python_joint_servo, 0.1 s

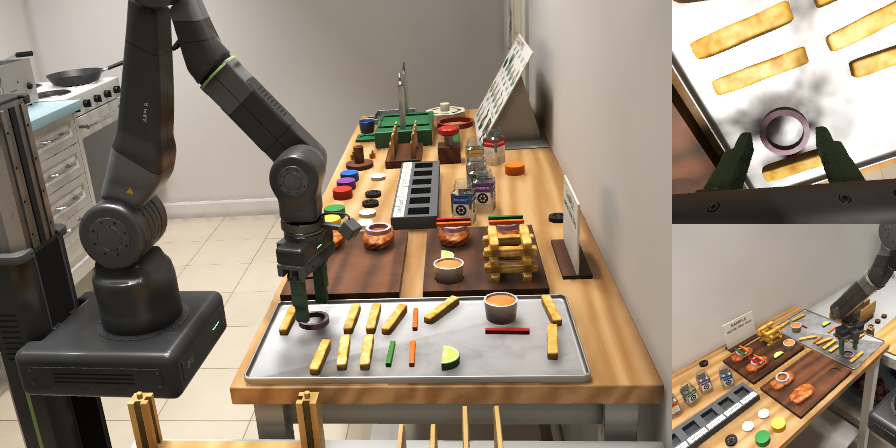R joints -2 26 115 0 40 16, 395 -55 36, -1 0 -100, -25 -97 0, 59. Torso joints 441. Base. Camera 698 -1141 580, -21 92 -34, 98 19 -9
arm.servo_j([-0.030, 0.454, 2.000, 0.003, 0.691, 0.285])
arm.gripper.move(0.059)
torso.move(0.441)
base.move(0.000, 0.000, 0.000)

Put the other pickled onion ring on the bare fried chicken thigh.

arm.servo_j([-0.030, 0.464, 2.001, 0.003, 0.681, 0.287])
